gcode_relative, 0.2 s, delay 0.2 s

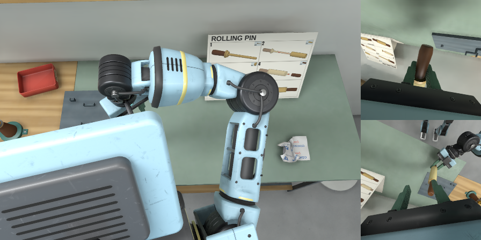R 394 -103 398, 0 -1 -100, -35 94 -1, 52. L 404 -18 107, 77 -56 -32, 59 81 0, 24. Base. Camera 75 -150 1097, 35 -10 -93, -28 -96 0

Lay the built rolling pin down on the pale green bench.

T1 G91 G1 X-5.2 Y-46.4 Z-5.9
T2 G91 G1 X-2.2 Y-7.9 Z-9.4 A5.0 B5.7 C-0.2 S0.0
